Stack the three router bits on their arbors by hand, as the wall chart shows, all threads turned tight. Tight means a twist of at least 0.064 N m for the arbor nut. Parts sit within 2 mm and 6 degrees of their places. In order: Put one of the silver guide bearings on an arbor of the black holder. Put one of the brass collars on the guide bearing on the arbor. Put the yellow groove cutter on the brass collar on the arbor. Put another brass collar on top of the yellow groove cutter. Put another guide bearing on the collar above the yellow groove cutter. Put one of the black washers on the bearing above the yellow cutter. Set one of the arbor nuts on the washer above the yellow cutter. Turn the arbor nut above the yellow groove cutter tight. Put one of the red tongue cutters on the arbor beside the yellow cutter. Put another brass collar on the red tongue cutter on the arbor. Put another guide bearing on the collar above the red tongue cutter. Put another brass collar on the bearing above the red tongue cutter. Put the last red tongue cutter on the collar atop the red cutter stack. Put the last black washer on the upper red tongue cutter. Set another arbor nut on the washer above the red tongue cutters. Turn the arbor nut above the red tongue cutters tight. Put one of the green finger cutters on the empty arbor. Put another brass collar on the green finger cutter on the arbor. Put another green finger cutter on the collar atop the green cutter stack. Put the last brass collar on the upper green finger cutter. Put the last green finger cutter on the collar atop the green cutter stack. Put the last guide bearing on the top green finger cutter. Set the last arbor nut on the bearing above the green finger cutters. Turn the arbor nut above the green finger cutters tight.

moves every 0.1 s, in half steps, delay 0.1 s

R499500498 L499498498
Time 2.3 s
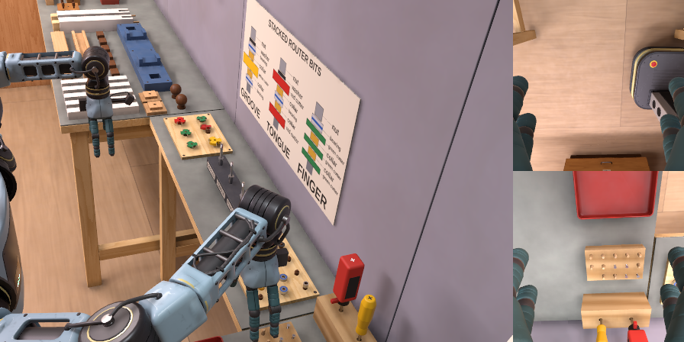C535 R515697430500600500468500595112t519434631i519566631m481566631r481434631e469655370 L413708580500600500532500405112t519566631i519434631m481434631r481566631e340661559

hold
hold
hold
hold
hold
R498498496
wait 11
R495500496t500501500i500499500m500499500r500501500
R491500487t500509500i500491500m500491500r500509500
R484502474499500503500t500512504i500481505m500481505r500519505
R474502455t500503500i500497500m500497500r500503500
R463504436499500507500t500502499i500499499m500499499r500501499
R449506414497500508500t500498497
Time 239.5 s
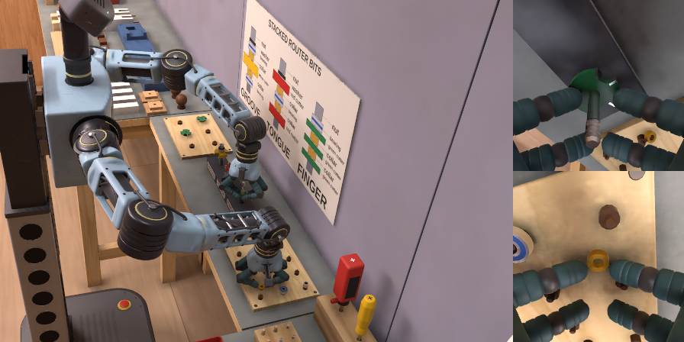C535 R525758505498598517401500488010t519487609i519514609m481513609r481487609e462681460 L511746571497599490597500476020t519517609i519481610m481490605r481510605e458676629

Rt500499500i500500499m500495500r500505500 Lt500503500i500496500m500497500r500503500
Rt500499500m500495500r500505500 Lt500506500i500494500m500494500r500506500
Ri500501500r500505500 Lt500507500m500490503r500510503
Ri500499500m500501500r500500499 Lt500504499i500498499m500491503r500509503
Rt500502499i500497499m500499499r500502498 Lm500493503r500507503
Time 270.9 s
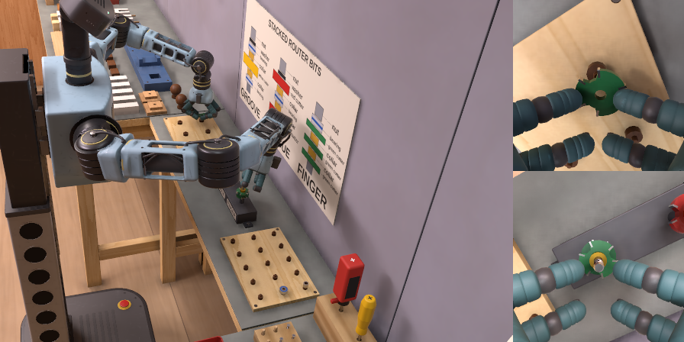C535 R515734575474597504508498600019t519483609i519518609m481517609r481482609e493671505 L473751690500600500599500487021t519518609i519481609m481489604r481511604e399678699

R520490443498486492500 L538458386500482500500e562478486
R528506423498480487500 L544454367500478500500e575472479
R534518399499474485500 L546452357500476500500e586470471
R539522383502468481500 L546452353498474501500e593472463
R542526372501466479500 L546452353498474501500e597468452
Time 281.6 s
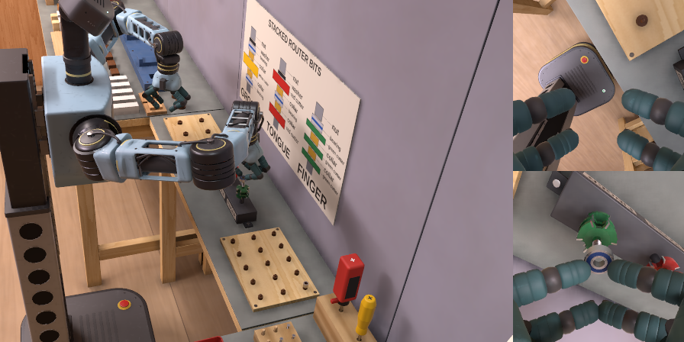C535 R514731581510598515417500556011t519487609i519514609m481506608r481493608e491667499 L449717642497600501598503479031t519523609i519476609m481477609r481523609e399668698

L499498498
L499498498
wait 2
R499502498498500501500
R499508498499502503500
R499514498499510503500
R501516497501520502500
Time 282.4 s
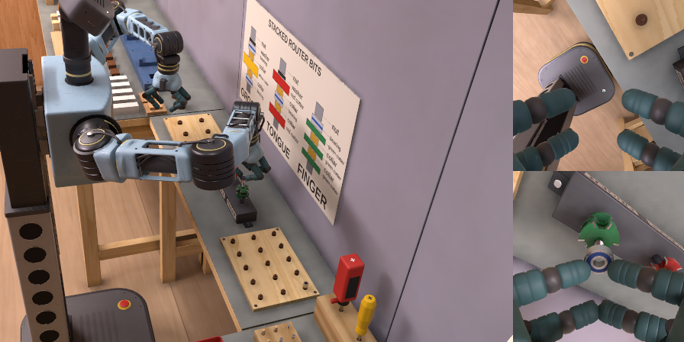C535 R515732580509599514418500557011t519487609i519514609m481506608r481493608e491668499 L449717642497600501598503479031t519523609i519476609m481477609r481523609e400668698

R502514495500526500500
R502510495500526500500
R500506496500520500500
Ri500496498m500497499r500503499
Rm500497498r500503498
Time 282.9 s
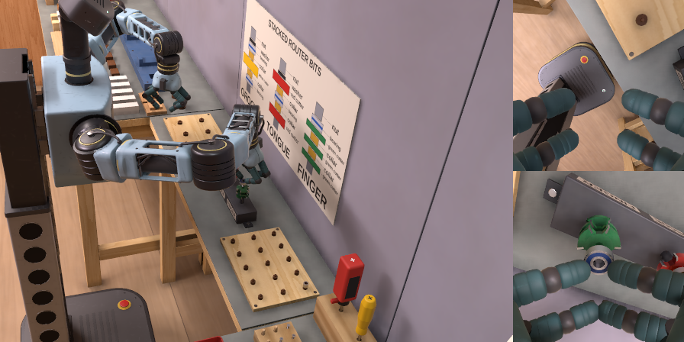C535 R515734580511599512428499569011t519487609i519514608m481506608r481493608e492668499 L449717642497600501598503479031t519523609i519476609m481477609r481523609e400668698

Rt500503498i500495498m500496498r500504498
Rt500504498m500496497r500504497
Ri500494497m500495496r500505496
R499512498500506500500t500508495i500489493m500491492r500510492
R500524496500516500500t500512491i500483487m500485486r500515486
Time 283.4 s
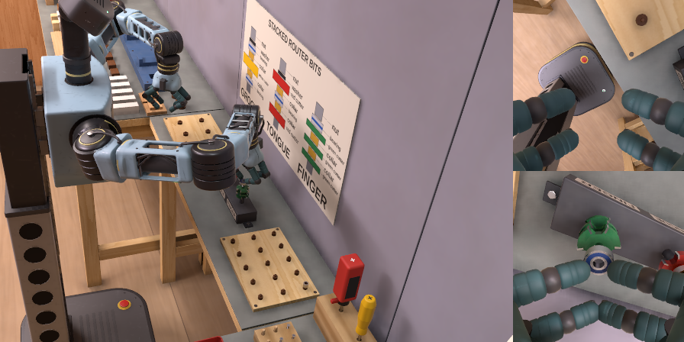C535 R515734580511599512429499570011t519487609i519514608m481506608r481494608e492668500 L449717642497600501598503479031t519523609i519476609m481477609r481523609e400668698

R501532493500532500500t500514489i500481484m500483484r500517484
R503532489499550498500e503502510
R503530489500562500500e503500510
R504526487502570499500e502498508
R502526486502572499500
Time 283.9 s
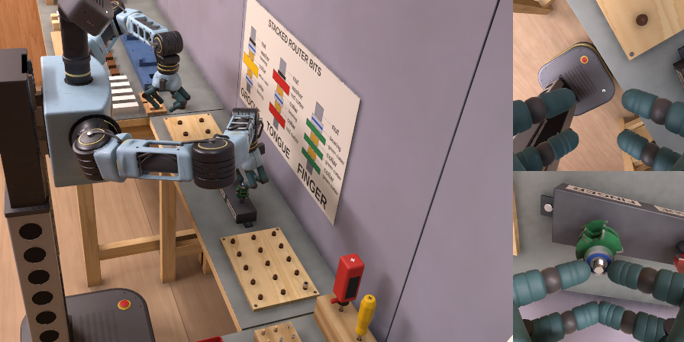C535 R516737579514599508453500588011t519487608i519514608m481505607r481495607e492668501 L449717642497600501598503479031t519523609i519476609m481477609r481523609e400668698

R502528486501572497500
R499526485499572498500
R497528486499572498500
R497530486499566498500
R496530488499556498500e504506512
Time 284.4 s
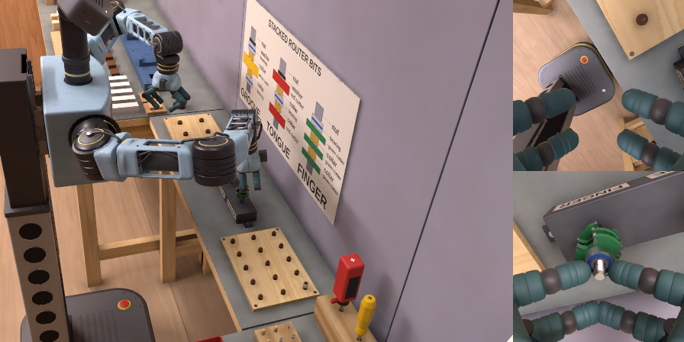C535 R517739576516599500504499600011t519487607i519515607m481505607r481495607e492668503 L449717642497600501598503479031t519523609i519476609m481477609r481523609e400668698

R495520491499544498500e502500508
R496502493499530498500e500492509
R495492496498518496500
R496492497
hold
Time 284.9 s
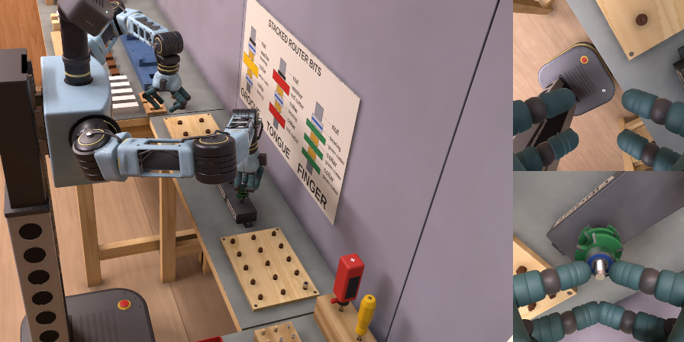C535 R517739574515599496529500596011t519488608i519514608m481505607r481495607e492667504 L449717642497600501598503479031t519523609i519476609m481477609r481523609e400668698

R497494499499502498500
R497496499t500512490i500481484m500485486r500515486
Ri500480483
Rt500510492i500484487m500487489r500513489
R497496499t500504498i500494497m500495497r500505497
R497494499t500499500i500501500m500501500r500499500
